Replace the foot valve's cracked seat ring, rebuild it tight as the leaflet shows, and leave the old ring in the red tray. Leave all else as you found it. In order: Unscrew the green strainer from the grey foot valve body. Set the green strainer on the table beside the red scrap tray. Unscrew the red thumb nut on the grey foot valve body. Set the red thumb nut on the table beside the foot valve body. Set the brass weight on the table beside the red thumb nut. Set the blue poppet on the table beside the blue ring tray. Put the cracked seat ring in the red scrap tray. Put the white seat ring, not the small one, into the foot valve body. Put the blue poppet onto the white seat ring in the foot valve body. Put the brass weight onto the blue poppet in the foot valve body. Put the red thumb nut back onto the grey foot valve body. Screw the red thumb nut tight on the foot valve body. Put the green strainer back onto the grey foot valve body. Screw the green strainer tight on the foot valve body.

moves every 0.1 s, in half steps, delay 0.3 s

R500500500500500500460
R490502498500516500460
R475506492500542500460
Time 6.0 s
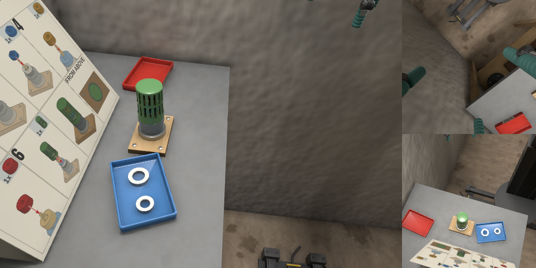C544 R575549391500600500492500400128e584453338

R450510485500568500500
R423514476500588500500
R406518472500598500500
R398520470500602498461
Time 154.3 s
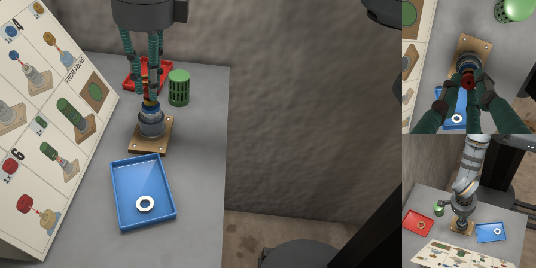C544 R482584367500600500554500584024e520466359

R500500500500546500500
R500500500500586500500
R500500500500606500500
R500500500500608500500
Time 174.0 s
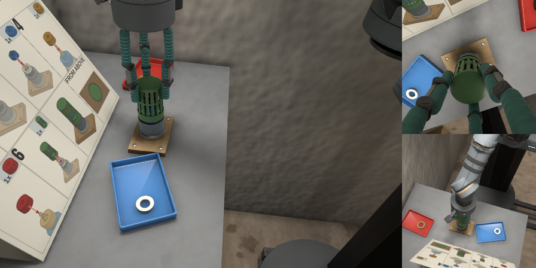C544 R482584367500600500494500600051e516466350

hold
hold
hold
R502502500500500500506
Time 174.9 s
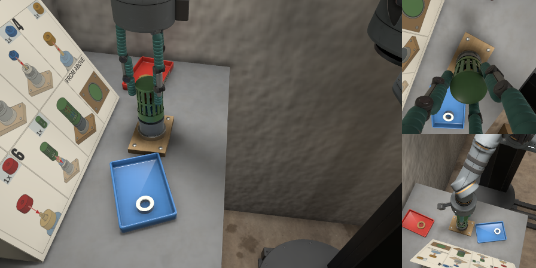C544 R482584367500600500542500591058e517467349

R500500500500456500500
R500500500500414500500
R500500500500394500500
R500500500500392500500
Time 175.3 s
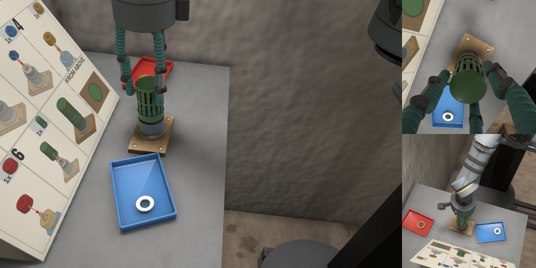C544 R482584367500600500537500593061e517466349

R498500500500392500500e500494516
R498500500500390500500
R500500502500392500500
R500500500498390500500
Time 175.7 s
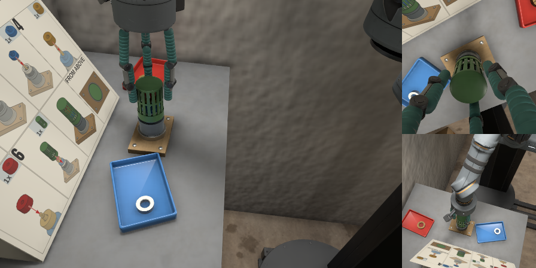C544 R482584367500600500461500592061e516465351

R500500498498390500500
R500500500500392500500
R500500500500392500500
R500500500498392500500
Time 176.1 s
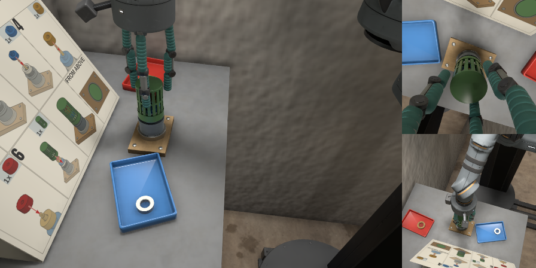C544 R482584367500600500406500534061e517465353

R500500500498392500500
R500500502500390500500
R500500500500390500500
R500500500500392500500
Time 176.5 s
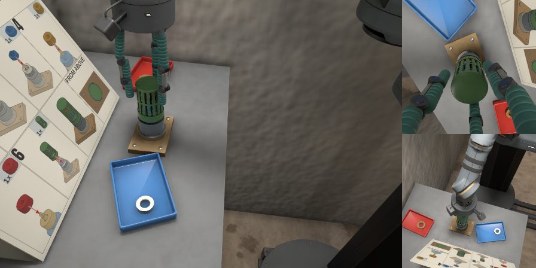C544 R482584367500600500411500454061e517465355

R500500500498394500500
R500500500498390500500
R500500500500392500500
R500500500500392500500
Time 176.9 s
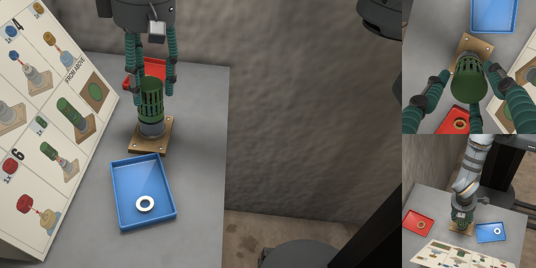C544 R482584367500600500473500404061e518465357

R500500500500392500500
R500500500500390500500
R500500500500392500500
R500500500500390500500
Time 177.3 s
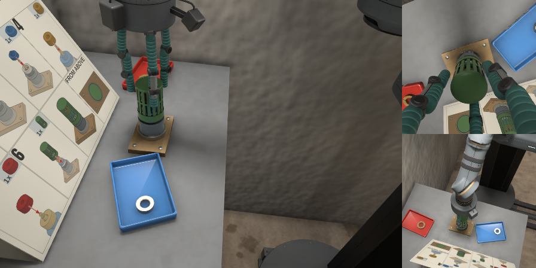C544 R482584367500600500551500414061e519466358

R500500500500390500500
R500500500500392500500
R500500500500392500500
R500500500500390500500
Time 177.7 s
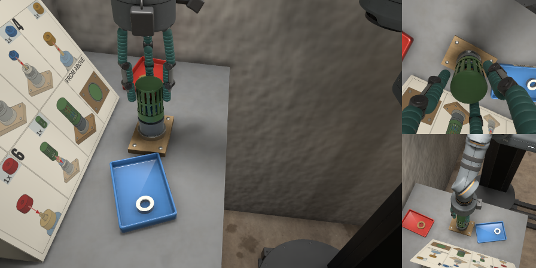C544 R482584367500600500598500479061e520466359

R500500500500390500500
R500500500500398500500
R500500500500436500500
hold
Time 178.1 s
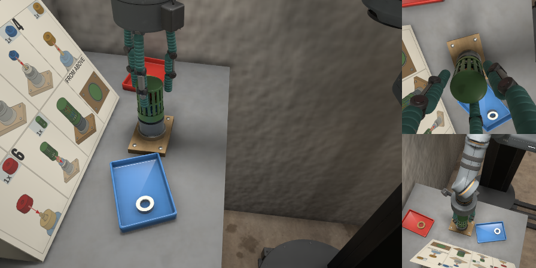C544 R482584367500600500582500557061e521467360

hold
R500500500500500500479
hold
hold
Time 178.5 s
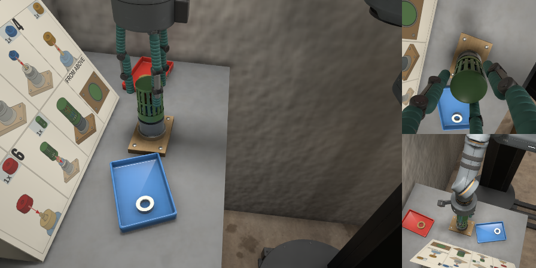C544 R482584367500600500554500584061e521467360

hold
hold
hold
R500502500500508500500
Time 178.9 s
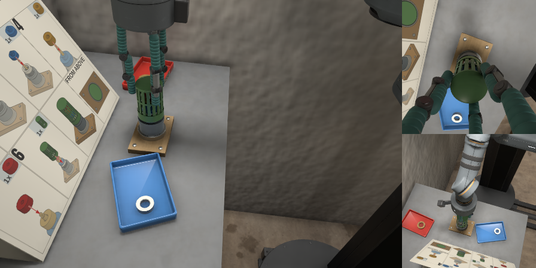C544 R482584367500600500554500584052e521467361

R500502500500546500500
R500502500500588500500
R500502500500606500500
R500502500500608500500
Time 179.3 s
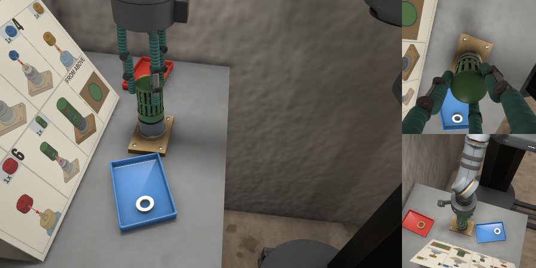C544 R482584367500600500559500581051e521467360

R500502500500610500500
R500502500500610500500
R500502500500608500500
R500502500500608500500
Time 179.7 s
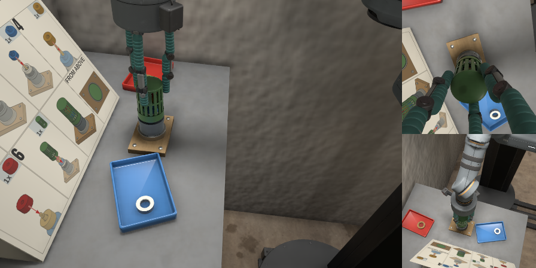C544 R482584367500600500599500515051e520466359

R500502500500610500500
R500502500500610500500
R500502500500608500500
R500502500500608500500
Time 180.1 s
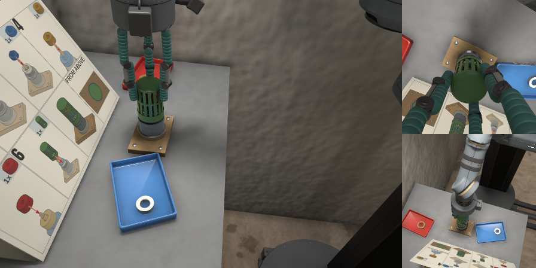C544 R482584367500600500578500438051e519466358

R500502500500610500500
R500502500500610500500
R500502500500608500500
R500502500500608500500
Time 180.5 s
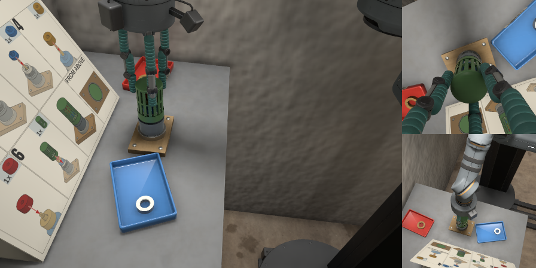C544 R482584367500600500508500400051e518465357

R500502500500608500500
R500502500500610500500
R500502500500610500500
R500502500500610500500
